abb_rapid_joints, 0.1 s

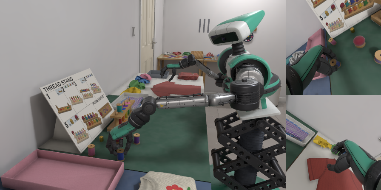R joints 14 52 10 140 29 -75 38, 522 -296 129, 40 -3 -92, 91 -8 40, 47, tips 14 16 124, 21 78 125, 4 78 125, -13 78 122, -28 80 110. L joints 101 83 -92 74 90 -46 2, 578 591 36, 1 0 -100, -98 -18 -1, 17, tips 15 -30 124, 25 -60 125, 6 -64 125, -10 -41 57, -21 -40 52. Torso joints 133. Base. Camera 331 1307 496, 21 -93 -30, -97 -22 1
T_ROB_R: MoveAbsJ [13.9,52.3,10.1,139.9,29.2,-74.5,38.0], vmax, fine, tool0;
T_ROB_R: g_MoveTo 46.9;
T_ROB_R: Set_thumb [14.4,15.8,124.3];
T_ROB_R: Set_index [20.8,77.6,125.1];
T_ROB_R: Set_middle [4.2,77.9,125.1];
T_ROB_R: Set_ring [-12.5,78.1,121.9];
T_ROB_R: Set_little [-27.8,79.6,109.6];
T_ROB_L: MoveAbsJ [101.2,82.9,-92.3,74.0,90.4,-45.6,1.8], vmax, fine, tool0;
T_ROB_L: g_MoveTo 17.1;
T_ROB_L: Set_thumb [14.9,-29.8,124.0];
T_ROB_L: Set_index [24.7,-60.1,125.3];
T_ROB_L: Set_middle [5.8,-63.7,124.7];
T_ROB_L: Set_ring [-9.6,-41.3,57.4];
T_ROB_L: Set_little [-21.2,-40.4,52.4];
Set_torso [133.1];
Set_base [0.0,0.0,0.0];

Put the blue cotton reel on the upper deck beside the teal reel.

T_ROB_R: Set_thumb [14.5,15.6,124.3];
T_ROB_R: Set_index [20.8,77.7,125.1];
T_ROB_R: Set_ring [-12.5,78.7,121.9];
T_ROB_R: Set_little [-27.8,79.4,109.6];
T_ROB_L: MoveAbsJ [101.7,83.0,-91.8,74.2,90.1,-46.5,1.9], vmax, fine, tool0;
T_ROB_L: g_MoveTo 2.2;
T_ROB_L: Set_thumb [17.7,-53.9,114.5];
T_ROB_L: Set_index [21.8,-47.0,120.5];
T_ROB_L: Set_middle [5.5,-51.8,119.9];
T_ROB_L: Set_ring [-10.6,-42.2,55.6];
T_ROB_L: Set_little [-21.3,-41.5,51.3];
